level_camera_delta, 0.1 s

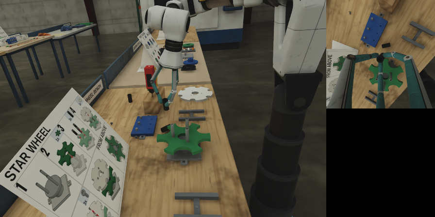R -24 365 773, -21 97 6, 97 22 -13, 17, tips 0 -13 199, 12 8 199, -15 8 199. Base. Camera 515, -4 45 89, 100 9 0

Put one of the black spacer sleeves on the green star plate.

R546485450496461504485t500505498i489497497m511493496 B500500500
